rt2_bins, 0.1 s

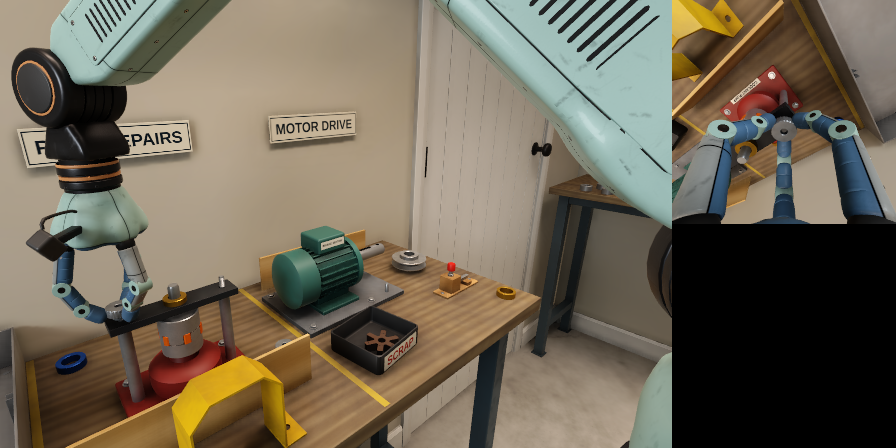R 468 306 151, 0 1 -100, 90 45 1, 23, tips 0 -20 146, 17 9 146, -17 10 146. Base. Camera -28 329 390, 77 -55 -31, -58 -81 -2

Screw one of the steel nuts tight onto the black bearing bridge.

0 128 128 128 128 130 84 240 128 128 128 128 128 128 128 128 128 128 128 128
